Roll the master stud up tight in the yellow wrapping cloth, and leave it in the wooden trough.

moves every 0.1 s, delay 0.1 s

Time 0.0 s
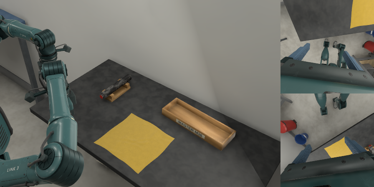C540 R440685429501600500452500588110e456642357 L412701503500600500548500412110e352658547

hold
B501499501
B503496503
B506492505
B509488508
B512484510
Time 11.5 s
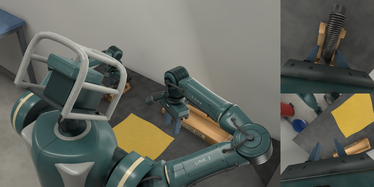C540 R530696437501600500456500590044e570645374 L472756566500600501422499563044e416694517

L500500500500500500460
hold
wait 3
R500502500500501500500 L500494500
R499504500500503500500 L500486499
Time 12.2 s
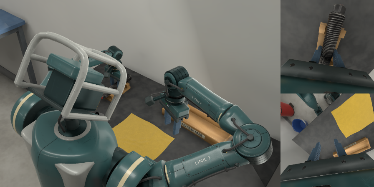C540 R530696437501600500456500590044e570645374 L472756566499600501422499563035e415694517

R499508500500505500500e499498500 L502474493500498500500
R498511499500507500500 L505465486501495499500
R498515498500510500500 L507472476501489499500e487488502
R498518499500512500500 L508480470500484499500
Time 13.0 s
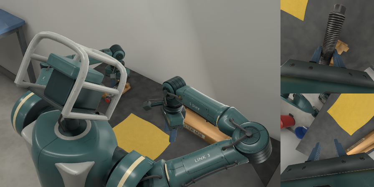C540 R529709438501600499483501599044e571648377 L477746547499600501406499534035e407691517

R498520499500514500500 L510496460500482500500
R498520499500513500500e500502506 L510496461500482499500
R498521499500513500500e501502505 L510496461500482499500
R498520500500513500500e501504506 L510497461500482500500
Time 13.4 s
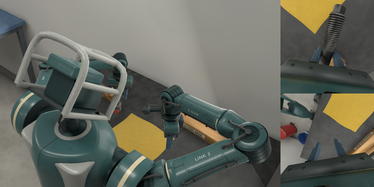C540 R528718438501600500503500600044e571649379 L481746530499600500400499506035e407693517

R498520500500514500500e501505506 L511496460500482500500e508501499
R498520499501514500500e501505506 L510496461500482500500e509501500
R498520499501513500500e501505507 L510496461501481500500e510502500
R498521499500513500500 L510497461501481500500e513503500
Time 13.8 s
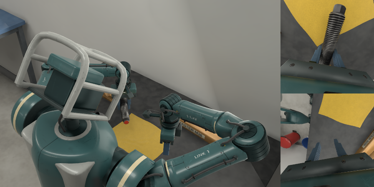C540 R527727438500600500524500597044e572651382 L485747514499600500402499478035e410694517

R498521500500514500500 L510497461500482500500e515506499
R497520500500514500500 L509496461500482500500e515505499
R498520500500513500500 L509496460500482499500e518504498
R498520500500513500500 L509497460500482500500e519505498
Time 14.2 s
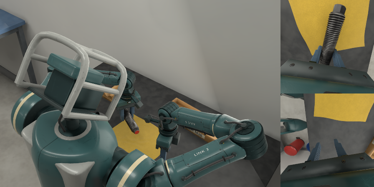C540 R526736439500600500543500590044e572654386 L489747497499600500413499451035e417697516

R498520500501513500500 L509498462500482500500e523506496
R498519500501513500500 L509499464500482500500e523507495
R498516500500511500500 L507505470500485500500e518509495
R499513500500509500500 L505510478500490500500e513510495
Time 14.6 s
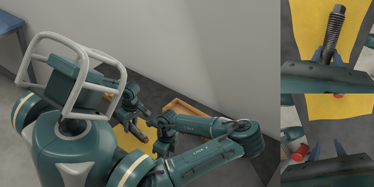C540 R526744439500600500560500580044e572658390 L493749481500600500429499430035e426701514

R499509500500506500500 L502513488500495500500e506507497
R499505499500504500500 L501510495e502505498
R499502499 L500504499e500503499
L500499499e501500500
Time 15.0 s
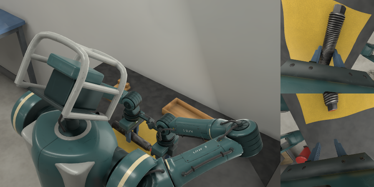C540 R525748439500600500566500575044e572659391 L494755477499600499434499425035e428704513

Le501497501
hold
hold
R500500500
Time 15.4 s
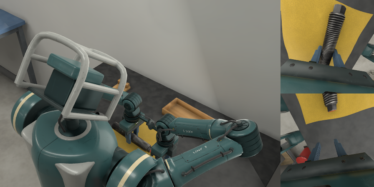C540 R525748439500600500566500575044e572659391 L494756477500600499434499425035e428704513

L500497500
L501502499
L501507498
L501508497
L500507498
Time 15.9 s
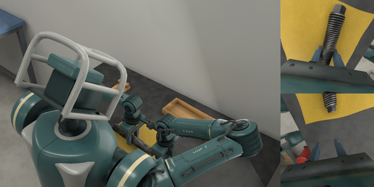C540 R525748439500600500566500575044e572659391 L494760476500600499434499425035e428706512

L500506499
L500503500
hold
hold
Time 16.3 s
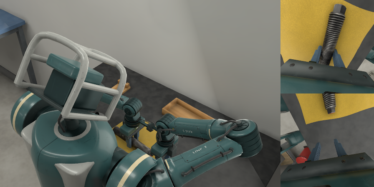C540 R525748439500600500566500575044e572659391 L494762476500600499434499425035e428707512

L500503500500500500510
L500500500500500500509
L500495500
R499500500 L500488500
R495500502 L500477500
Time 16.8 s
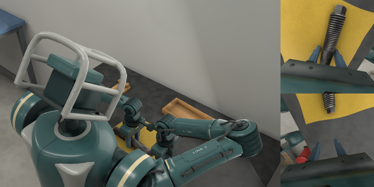C540 R525748439500600500566500575044e572659391 L495760476500600499434499425044e428706512

R489500504 L496470500
R482501507 L482476501
R476502510 L467486502
R472503511 L456494503
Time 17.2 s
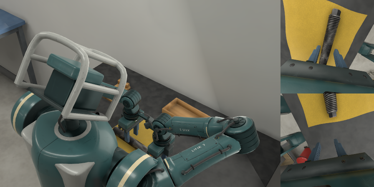C540 R520749441500600500566500575044e569659399 L490750476500600500434500425044e422702515

R471503511 L451500503
R472502511 L453506503
R472502511e484499526 L460512503
R475506509 L475520502
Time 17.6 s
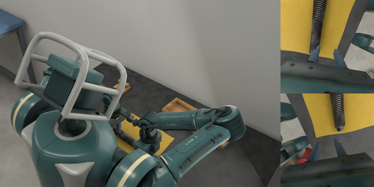C540 R507750446501600500566500575044e562660412 L470751478500600500434500425044e402701515

R479509508 L490524500
R486512506 L498521500e499504498
R492514503500500501500 L500515500e501502499
R497515501 L500507500
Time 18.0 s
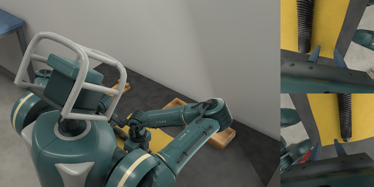C540 R499754449500600500566500575044e557664419 L465760478500600500434499425044e399703513

R499515500
R500514500 L500500500
R500511500
R500506500
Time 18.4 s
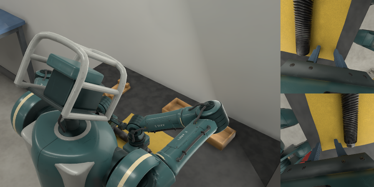C540 R499760449500600500566500575044e557668421 L465761478500600500434499425044e399703513

hold
hold
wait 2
R501500501 L501501500
R502501503 L501501501
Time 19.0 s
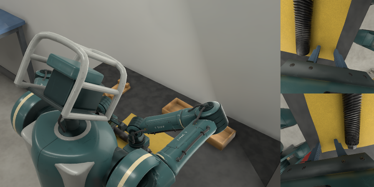C540 R499761449500600500566500575044e557668421 L465761478500600500434500425044e399704513

R502502503 L501502501
R501502501
L500502500
R500502500
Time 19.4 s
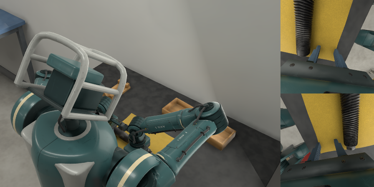C540 R499762450500600500566500575044e557669421 L466762478500600500434500425044e399704513

R500502500 L500502499
R500502500 L500502500
L500502500
hold
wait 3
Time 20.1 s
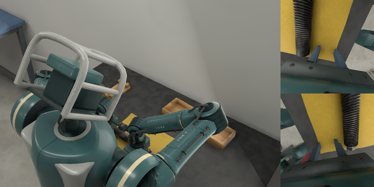C540 R499762450500600500566500575044e557669421 L466762478500600500434500425044e399704513

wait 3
R500502500500500500490 L500502500500500501490
R500502500500500500490 L500502500500500501490
R500502500499500500490 L499502499500500500490
R500502499499500501490 L499502499499500500490
R499502499500500501490 L499502500499500500490
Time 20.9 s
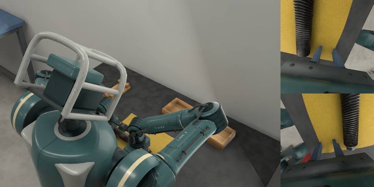C540 R500762450501600500566499575030e557669421 L466762478500600500434500425027e399704513

R499502499500500500490 L500502500500500501490
R499502499499500500490 L499502500500500501490
R500502499499500500491 L499502500500500500492
hold
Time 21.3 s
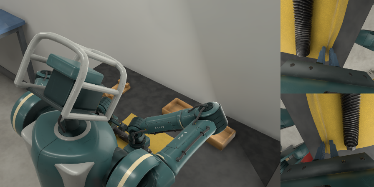C540 R499762450500600500566500575011e557669421 L466762478500600500434500425009e399704513

R500502500500500500497 L500502500500500500497
hold
R500502499500500501505 L499502499500500501505
R500501499 L499501499
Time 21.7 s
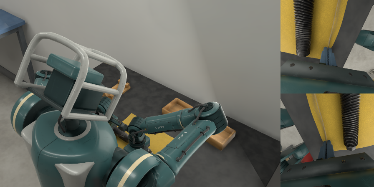C540 R500762450500600500566499575002e557669421 L466762478500600500434500425002e399704513

R500500499 L499499499
R500499500
L500499500
R500499500
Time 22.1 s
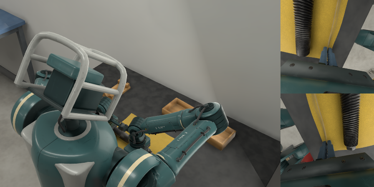C540 R500762450500600500566500575004e557669420 L466762478499600500434500425004e399704513

hold
hold
R500500500500500500495 L500500500499500500495
hold
L500500500500500500500
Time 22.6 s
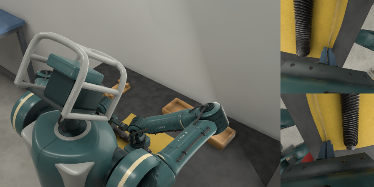C540 R500762450500600500566500575001e557669420 L466762478500600499434499425002e399704513

hold
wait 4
R499500499
hold
hold
